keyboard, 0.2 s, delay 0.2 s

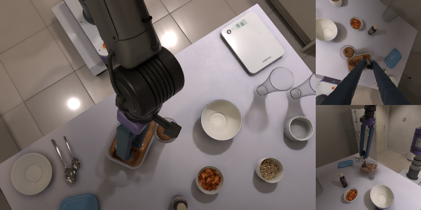R -85 774 15, -16 96 -22, -62 -27 -74, 20. Camera 985, 0 98 18, 100 0 0

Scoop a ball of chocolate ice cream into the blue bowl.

> d6 f8 w13 k5 q3 j4 x20
